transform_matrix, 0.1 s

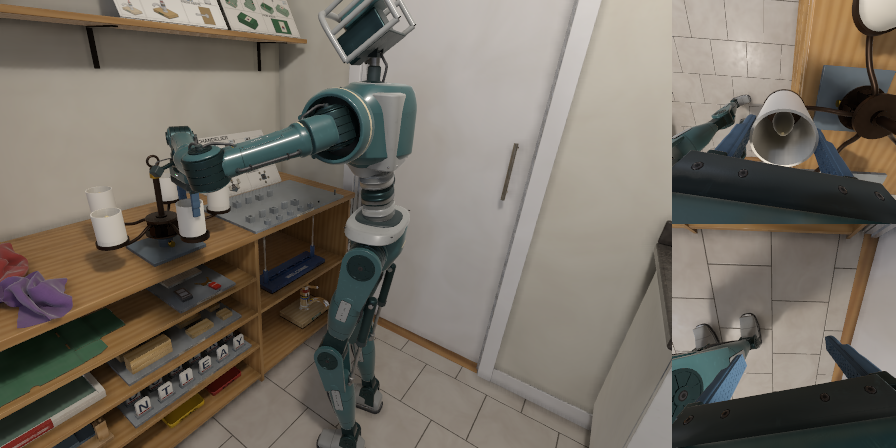R 83 -329 482, 0 0 -100, 0 -100 0, 110. L 477 285 1006, 0 -1 -100, 91 -40 0, 75. Base. Camera -291 1057 1421, 33 -85 -41, -92 -38 5
right matrix: 1.000 0.004 0.004 0.083 0.004 -1.000 -0.003 -0.329 0.004 0.003 -1.000 0.482; gripper: 0.110
left matrix: 0.404 0.915 -0.002 0.477 0.915 -0.404 -0.015 0.285 -0.014 0.004 -1.000 1.006; gripper: 0.075
base: 0.000 0.000 0.000

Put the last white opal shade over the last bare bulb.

left matrix: 0.404 0.915 -0.002 0.476 0.915 -0.404 -0.014 0.280 -0.014 0.004 -1.000 1.003; gripper: 0.066
